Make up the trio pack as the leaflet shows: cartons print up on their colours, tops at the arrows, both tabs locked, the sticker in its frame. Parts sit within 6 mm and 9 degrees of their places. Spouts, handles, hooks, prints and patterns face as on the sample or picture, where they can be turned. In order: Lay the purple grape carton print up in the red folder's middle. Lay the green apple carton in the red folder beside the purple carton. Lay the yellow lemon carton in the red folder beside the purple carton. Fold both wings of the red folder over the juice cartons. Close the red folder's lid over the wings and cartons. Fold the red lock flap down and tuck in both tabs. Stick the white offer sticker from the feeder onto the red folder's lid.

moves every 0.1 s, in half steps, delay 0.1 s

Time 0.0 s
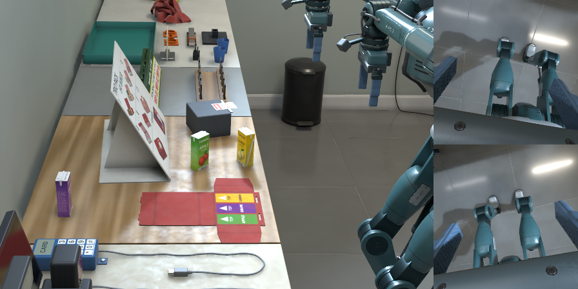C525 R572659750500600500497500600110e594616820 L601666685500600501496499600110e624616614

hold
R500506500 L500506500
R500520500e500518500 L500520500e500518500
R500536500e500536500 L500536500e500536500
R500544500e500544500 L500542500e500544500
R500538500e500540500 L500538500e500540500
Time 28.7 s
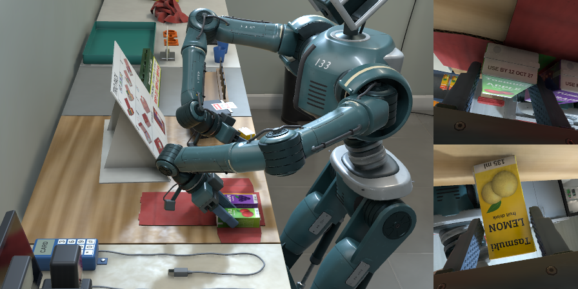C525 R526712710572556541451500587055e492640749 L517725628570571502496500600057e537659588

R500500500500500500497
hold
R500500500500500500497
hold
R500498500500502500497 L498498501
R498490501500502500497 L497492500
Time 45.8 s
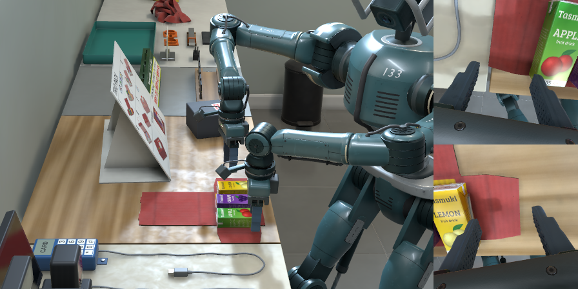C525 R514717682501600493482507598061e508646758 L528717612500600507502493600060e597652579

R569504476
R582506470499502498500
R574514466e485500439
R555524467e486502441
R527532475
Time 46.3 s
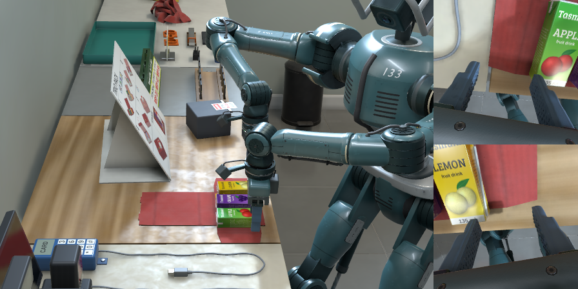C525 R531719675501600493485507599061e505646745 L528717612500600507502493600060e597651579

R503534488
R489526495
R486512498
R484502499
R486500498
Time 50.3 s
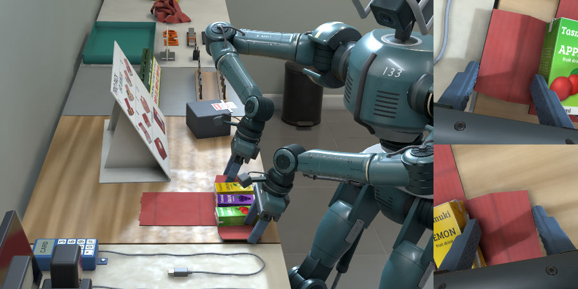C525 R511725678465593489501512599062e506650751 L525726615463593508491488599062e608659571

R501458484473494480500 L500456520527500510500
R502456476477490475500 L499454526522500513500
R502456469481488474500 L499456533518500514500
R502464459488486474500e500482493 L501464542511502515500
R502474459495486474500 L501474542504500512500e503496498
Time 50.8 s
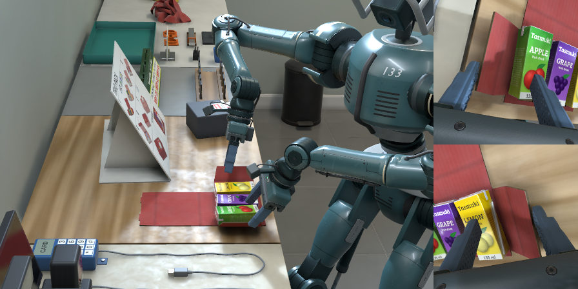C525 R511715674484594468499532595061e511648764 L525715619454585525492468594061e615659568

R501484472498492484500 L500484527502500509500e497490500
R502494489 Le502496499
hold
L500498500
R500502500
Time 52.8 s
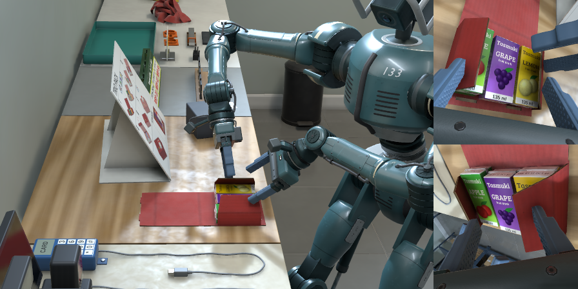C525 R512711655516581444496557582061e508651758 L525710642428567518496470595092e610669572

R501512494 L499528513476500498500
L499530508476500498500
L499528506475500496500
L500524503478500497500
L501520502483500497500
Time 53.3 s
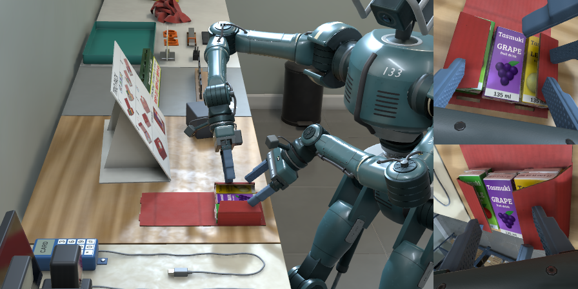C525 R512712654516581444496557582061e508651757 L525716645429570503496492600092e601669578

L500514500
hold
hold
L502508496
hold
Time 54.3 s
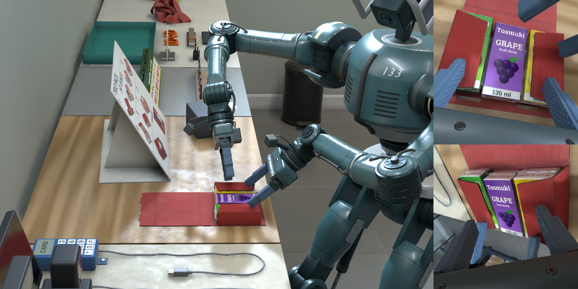C525 R512710655516582445499556583073e508650758 L525718646429570497496500600091e597669581

R445496493529544479500
R438510486535554477500e484480437 L502514496
R434520481536560478500e484480425
R431520481536562481500e488480422 Le497496500
R433520483535564484500
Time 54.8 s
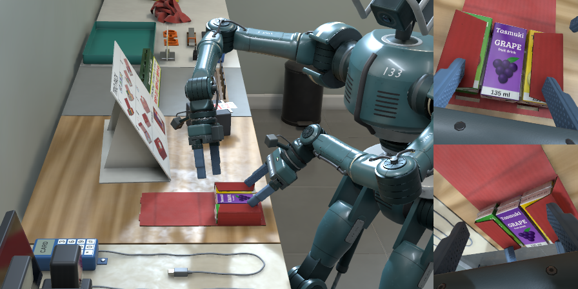C525 R496710653512592464548527584092e504645742 L525718646428570497496500600091e597669581

R433518483535566487500
R433520483535566490500
R433520483532566494500
R435520483530564497500
R439516485528560501500
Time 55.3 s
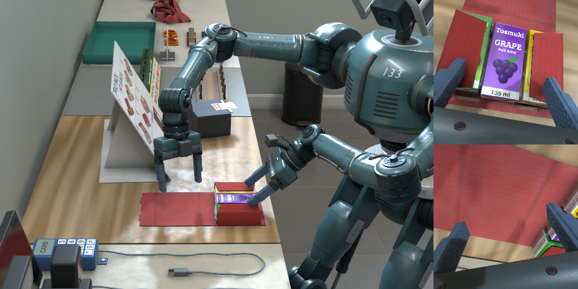C525 R479715649508599486587500550092e504644723 L525718646428570497496500600091e597669581

R452512488522546503500
R470508493514530502500
R485506496507514502500
hold
hold
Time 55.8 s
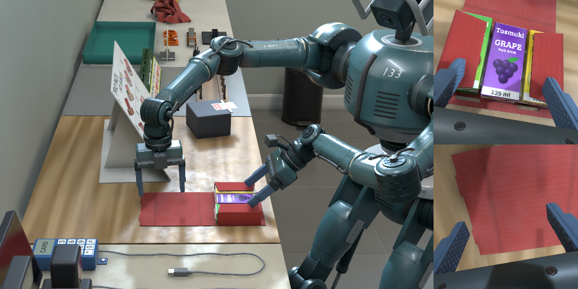C525 R469717646505600501599495515092e508647706 L525718646428570497496500600091e597669581

hold
hold
R497500500
R497502500
R497502500
hold
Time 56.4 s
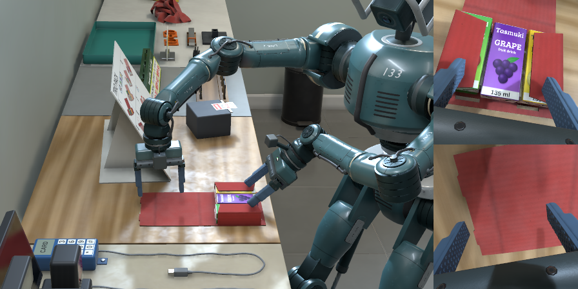C525 R469717646504600501599496515092e508647706 L525718646428570497497500600091e597669581

hold
hold
R497510500
R494522499 L500512497
R492536499
R489542498500498500500
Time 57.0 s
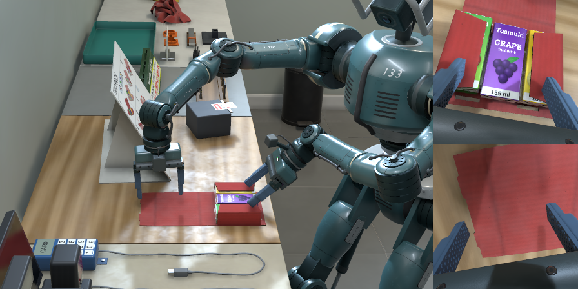C525 R468719646504600501599496515092e508649705 L525718646428570497496500600091e597669581

R492538499
R494530499
R496520501
R497512500
hold
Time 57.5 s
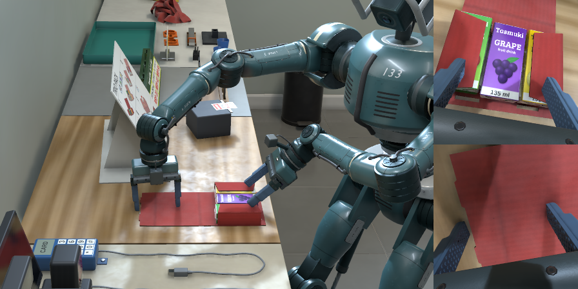C525 R466727646504600501599496516092e509654702 L525718646429570497496500600091e597669581

hold
R506506501
R510504500
R510502500 L501512494
R508500501496500495500
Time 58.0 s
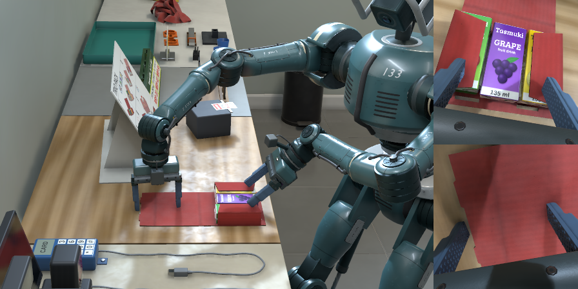C525 R467728646503600501599497516093e509654703 L525718647428570497496500600091e597669581

R506496501484500492500
R504492499471502487500
R504486499465502483500
R506482501465504483500
R506480498471512484500e490498550
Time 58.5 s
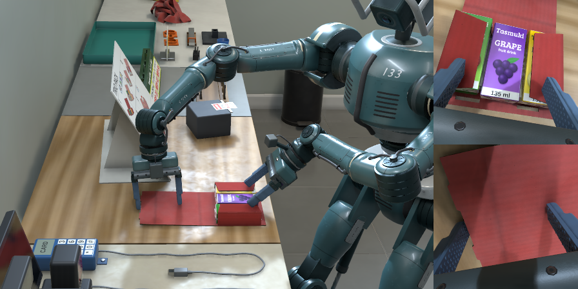C525 R468726646510598483598493516093e506654713 L525718646429570497497500600091e597669581

R507478492477520485500
R507474490487524489500
R507468492495520494500
R512452496500512493500
R517438500500504490500
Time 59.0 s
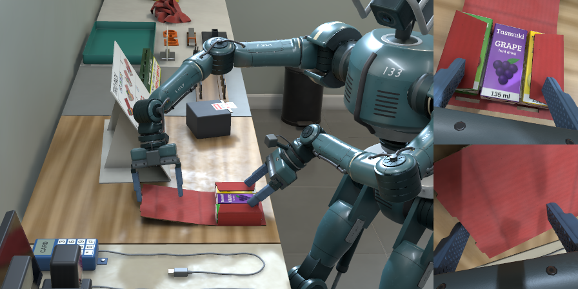C525 R469720645514592465599485502093e504652723 L525718646428570497496500600091e597668581

R527424500502500486500
R536418501507498485500
R548412502512496479500
R560410503517494473500
R570418503519490471500
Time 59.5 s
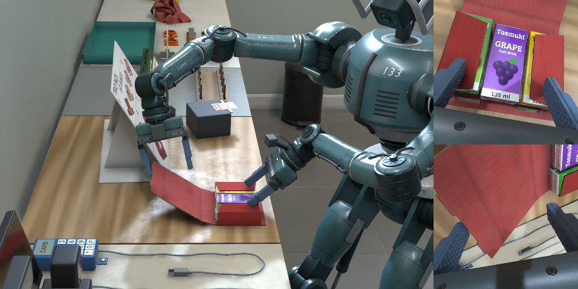C525 R476700645525591468596473500093e504643724 L525718646428570497496500600092e597668581

R578428505520486470500
R585444507520486470500
R588462508520486470500
R589478506516484468500e506496481
R591492505515484467500
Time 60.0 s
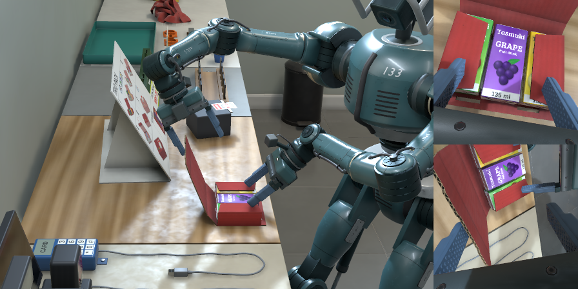C525 R499682647554584491584446503092e506637716 L525718646428570497496501600092e597669581

R586506506514486465500
R579518506513490463500
R558534505508494464500
R537544503504498468500
R514550499501500474500
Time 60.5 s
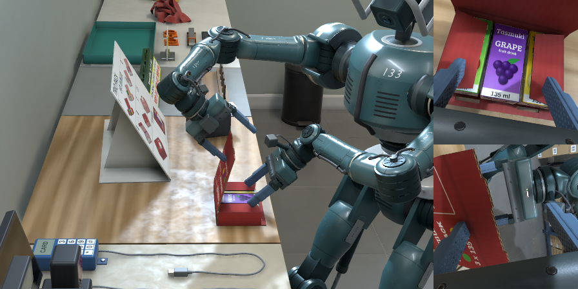C525 R518685648575566504566425504092e506644714 L525718646429570497496500600091e597669581

R496552498503500483500
R482554499502500496500
R474554499499500508500
R470554497498500521500
R468552496499500528500
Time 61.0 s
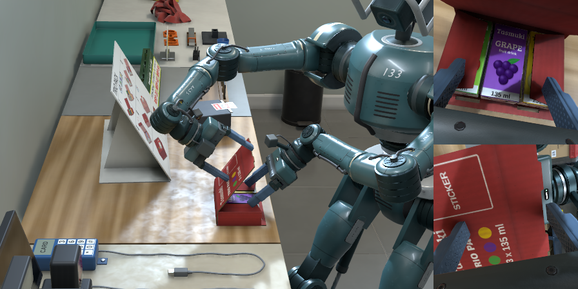C525 R517698648582558504557418504092e506653710 L525718646429570497496500600091e597669581

R465542496499500528500
R466536498498502524500
R472532499499502516500
R480524500500500510500
R492514499
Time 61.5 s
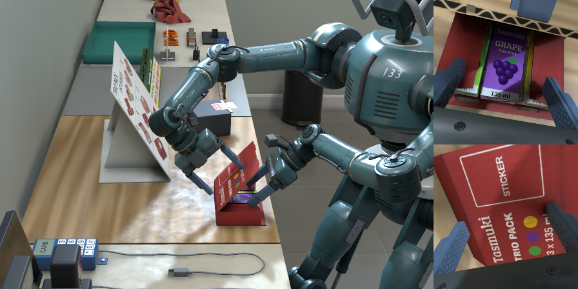C525 R509708647568573503573432504092e507653709 L525718646429570497496500600091e597669581

R496506498
hold
hold
R503504498500504500500 L504504499500500497460
R506506498500508500500 L511496502500500497460
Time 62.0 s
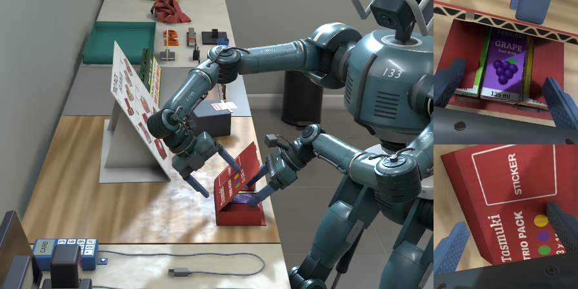C525 R508710647567574503574433504092e507654709 L525718646429570497496500600091e597669581

R509508498501506504500 L524490499499500496460
R509506498500504510500e497484512 L542486499500500493460e506492495
R509508498499502516500 L557482500501500484460e509478488
R509510498499500523500 L566476501502500476460e508468487
R508512501500500527500 L567480503500500470460e503466490
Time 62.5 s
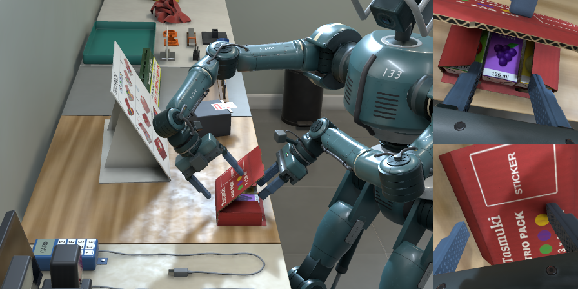C525 R510712647561579501579439501092e506650713 L535714647435576498497500600047e599664578

R508514501500500530500 L564486503501500467500e501474494
R508514501499500533500 L547492503500500470500
R507514500499500536500 L528498501501500474500
R507516500498500534500 L510500500502500479500
R506516501499500533500 L499502498501500484500
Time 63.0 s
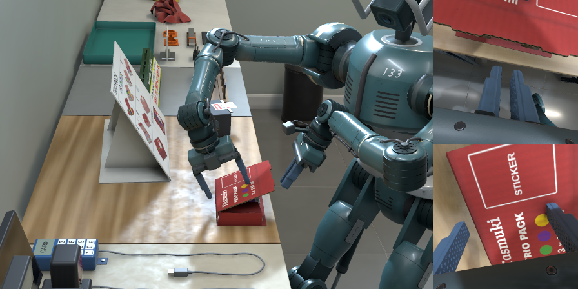C525 R512715647538592501592462502092e505644717 L548711647454589498497500600011e599660578

R503516500500500527500 L489506498500500490500
R503514500500500520500 L483510500500498493500
R500512500499500513500 L478514501
R500506500500500507500 L479516498
R500504500501500504500 L486512498
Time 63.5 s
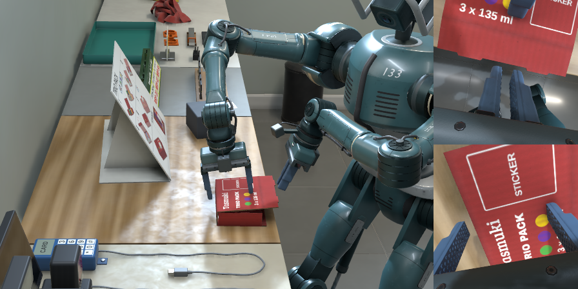C525 R512718647517599500599483502092e506639717 L544714647463593498496500600011e596660580

hold
R500502500
hold
L500502500
L498516497500502497500
L494534495501502492500
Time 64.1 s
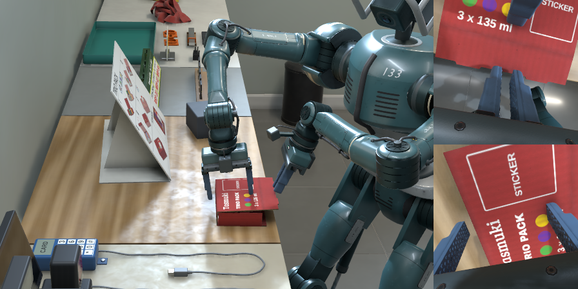C525 R512718647516599500599484501092e506638717 L543716647463593499497500600011e596661580

R504500499 L492540496501502484500
R512500499 L492538499500502480500
R513498498 L492536499501500477500
R510498497 L492536499501500477500
R509498498 L494534499500500483500
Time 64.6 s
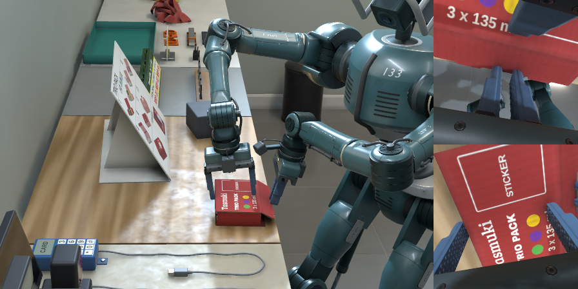C525 R514718647515599500599485501093e506638716 L541724646478598500497500600011e593663583

R509500498 L499530498500500490500
R509500498 L497520500
L490504500
L487496499500500510500
L482494499499500523500
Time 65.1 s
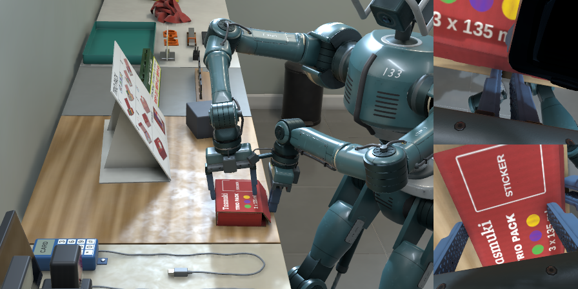C525 R515718647515599500599485501093e506638716 L541729646485599500498500600011e591666586

L482492499500498527500
L482492499499498526500
hold
L489494498
R507502500 L492494499501500504500
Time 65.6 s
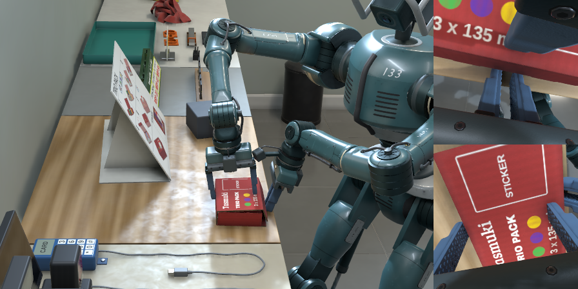C525 R515718647515599500599485501093e506638716 L538728646470595499497500600011e594666583

hold
hold
R507504500 L489492498499500506500
R507506500 L485490496500500507500
R507510500500500503500 L483486497502500509500
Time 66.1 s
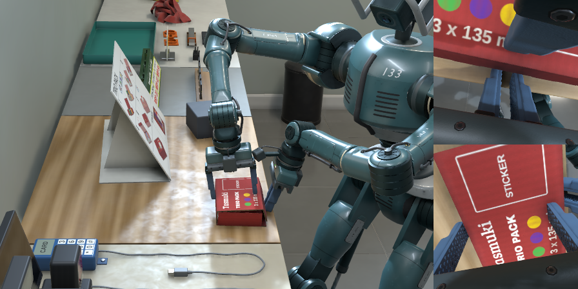C525 R515718646516599500599484501093e506638716 L537728646468595499498500600011e594666583

R507514500501500504500 L486482498500500510500
R507516502501500504500 L490480500
R507514502501500504500 L494484499499500508500
hold
L494498499
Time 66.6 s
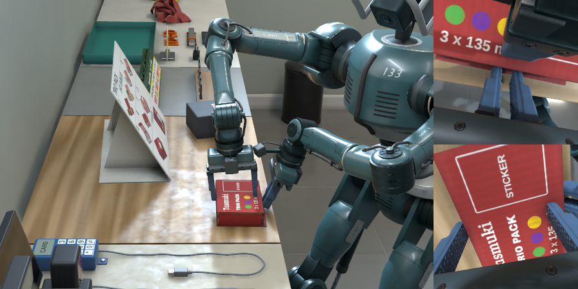C525 R515719646512599500599488501093e506638716 L536725646464593499498500600011e594665583

R506506501 L492502499
L492504499
L489504498
L489504498
L486502498
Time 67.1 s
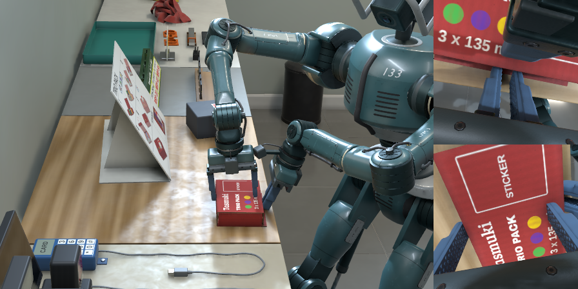C525 R515719646512599500599488501093e506637716 L536727646464593499498500600011e594666583

L484500499
R507508502 L484498499
R508510501 L483498497
hold
L486496498
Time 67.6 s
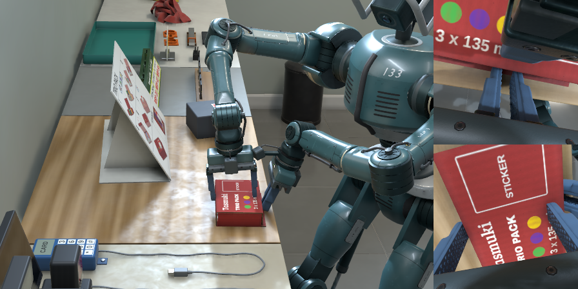C525 R515719646511599500599489501093e506638716 L536728646465594499498500600011e594666583

R508508501500500497500 L493496498
R508506501 L500496497
L503498498
hold
L500498500
hold
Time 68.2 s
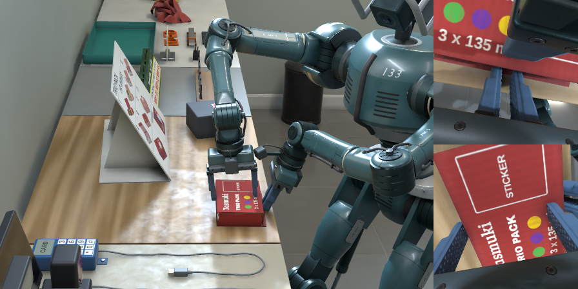C525 R515719646512599500599488501093e506637716 L536727646463593499498500600011e594666583

R506504501
hold
R503498500 L503496498502498499488
R497484502 L510488497503496498500
R484464505494496499500 L508478491504488492500
R471446511486488501500 L499466481507478482500
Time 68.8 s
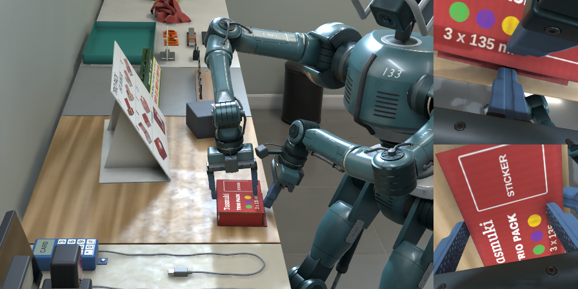C525 R514716647512599499599488502092e506636718 L538725645465594499494498600000e595665582

R461444524475476503500 L476456471511464475500
R452448536462466508500 L452450461514452468500
R448456543454458512500 L431446454512442469500
R444460549449456515500e512524638 L423442452511438475500
R444462549448456521500e523530632 L422442451507438482500
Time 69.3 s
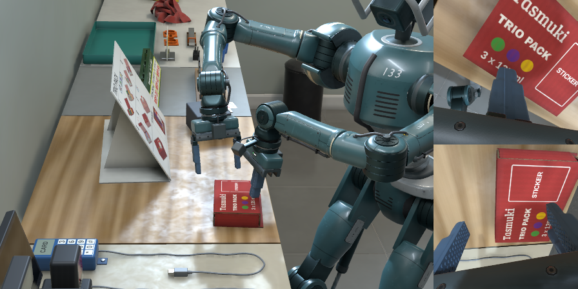C525 R503704655509596472595500532092e505636739 L526713636489599499455495589000e590659586

R445462550447456526500 L423444450505440486500
R445462550448458531500 L435454459503448490500
R443460551449460532500 L453468470500462493500
R443458551449462535500 L474484482499478496500
R443458551450466540500 L490494490
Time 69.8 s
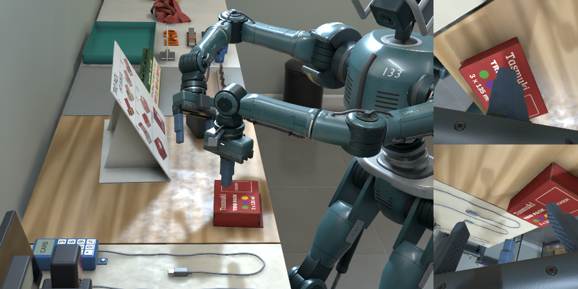C525 R487692670505571430568549554092e517648775 L510701626501600500420500560000e580651599

R445458550450470544500
R446458552450472547500 L499500498
R446458552451476548500
R448458551454482546500
R456464542462488540500
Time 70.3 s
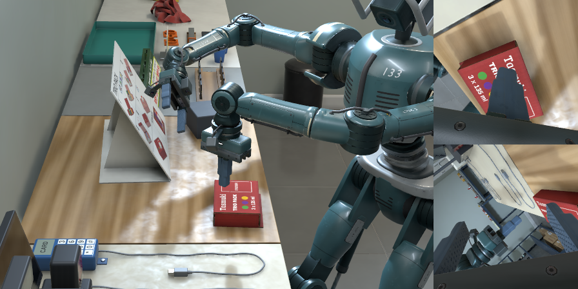C525 R474682683501539408531587537092e525653785 L509701625501600500419500559000e580651600

R470474530473492530500
R485486516483496517500
hold
hold
hold
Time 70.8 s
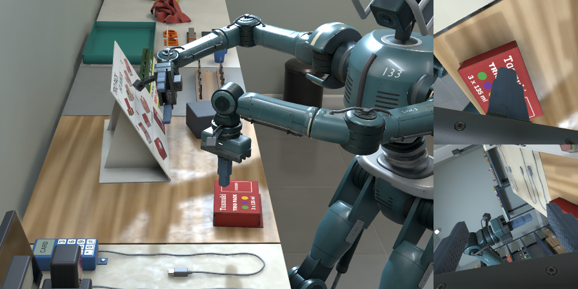C525 R469677689500522403513597522092e527654787 L510701625500600500419500559000e580651600

hold
hold
R502500499
hold
R502500499
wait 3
B499501494
B498503483
B497505471
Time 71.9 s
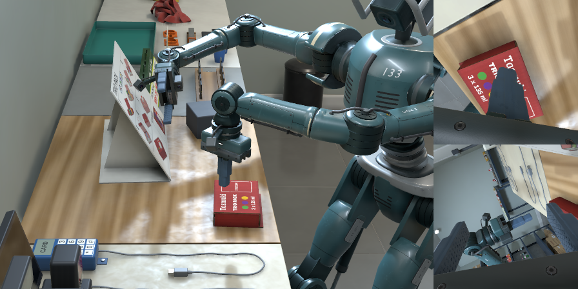C525 R469677689500523403513597522092e528654787 L509701626501600500420500560000e579651600

B496508460
B494510450
B493511440
R501498502 B493512433
B493513427
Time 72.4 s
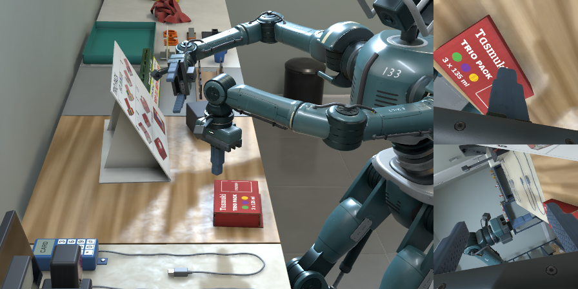C525 R475677711484523404516597520092e548654799 L505701642501600500430500571000e570651606

B492514423
B492515421
B492515422
B492515423
B492514426
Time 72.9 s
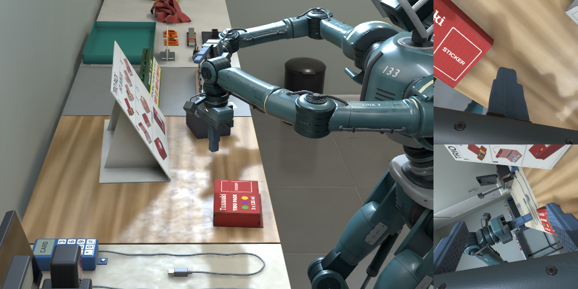C525 R494677749458523412521597515092e589654812 L503701674501600500453500588000e555651620

B493513431
B494511439
B494509448
B495507458
B497506469
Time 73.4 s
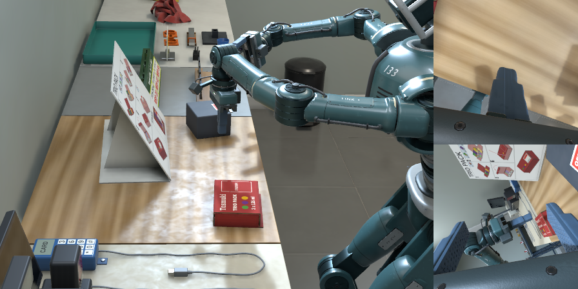C525 R520677776437523426524597509092e630654813 L510701702501600500477500597000e546651638

B498504480
hold
hold
hold
hold
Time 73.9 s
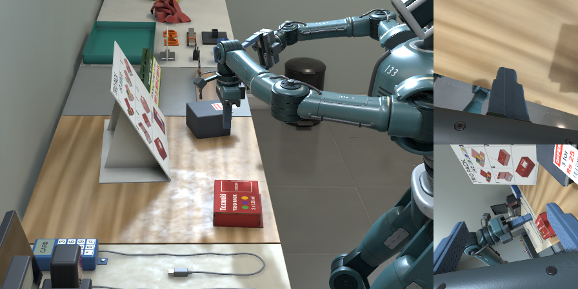C525 R526677781433523429525597507092e636654812 L512701707500600500482500598000e545651640

hold
hold
R500510500500500500460
R500520500500500500460 L500500497
R498524501500500500460 L502500496
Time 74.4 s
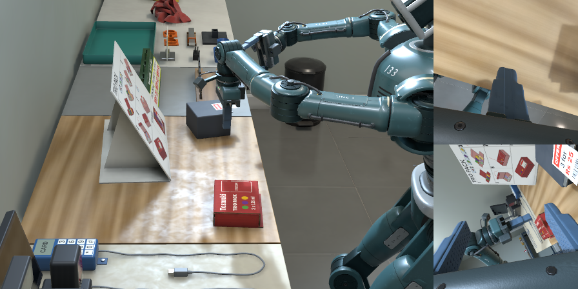C525 R526679781433523429525597508079e635654812 L512701706500600500482500598000e545651640

R498528501500500500460
R498534501498500501460e498534497 L502500499
R500538503e501552494 L502500499500498500500
R500538503e502552493
R501538504e502544493 L502498499
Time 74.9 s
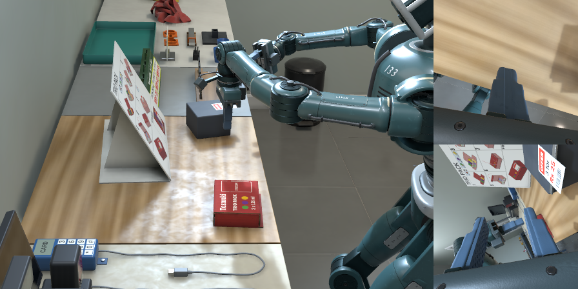C525 R525687780434522428525597508034e635664811 L512701706500600500481500598000e545651639

R498544504e498544491
R497564502e495566484
R497582502e495580476
R497570502e495568476
R498544501e495542484
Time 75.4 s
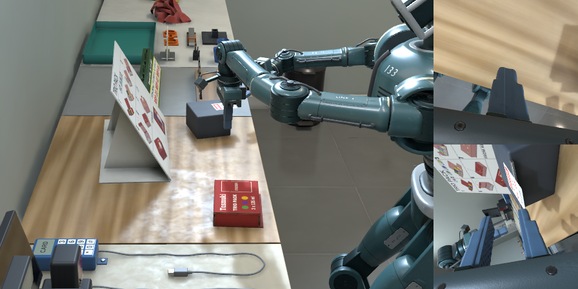C525 R525703781434522428524597508030e634677808 L512701706500600500481500598000e545651639

R500520500e500518493 L499500498501500502500
Re500506497
L500500500
hold
hold
hold
